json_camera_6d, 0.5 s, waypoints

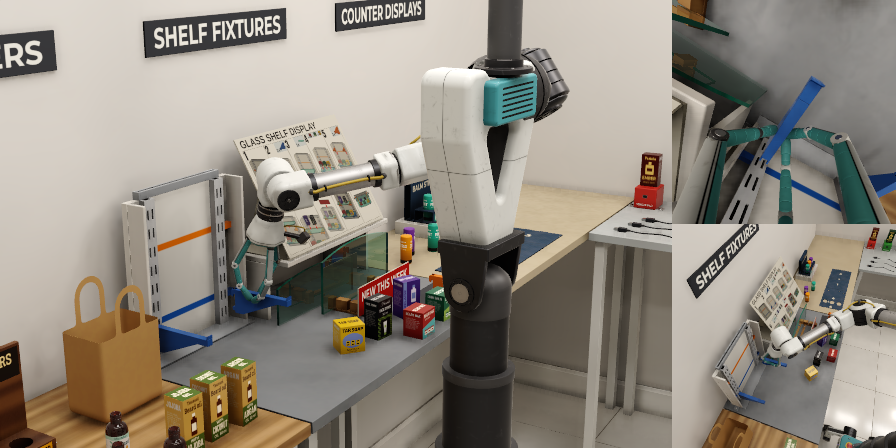R -183 163 2233, -20 89 42, -55 25 -80, 10, tips 0 -17 199, 6 6 197, -5 6 197. Base. Camera 837, -1 -96 -27
{"arm": {"position": [-0.183, 0.163, 2.233], "rotation": [0.813, 0.389, -0.433, -0.547, 0.255, -0.798], "gripper": 0.010, "thumb": [0.000, -0.017, 0.199], "index": [0.006, 0.006, 0.197], "middle": [-0.005, 0.006, 0.197]}, "base": [0.000, 0.000, 0.000]}

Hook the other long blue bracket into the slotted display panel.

{"arm": {"position": [-0.200, 0.174, 2.247], "rotation": [0.812, 0.395, -0.431, -0.547, 0.255, -0.797], "gripper": 0.000, "thumb": [0.000, -0.006, 0.196], "index": [0.001, -0.001, 0.195], "middle": [-0.001, -0.002, 0.194]}, "base": [0.000, 0.000, 0.000]}
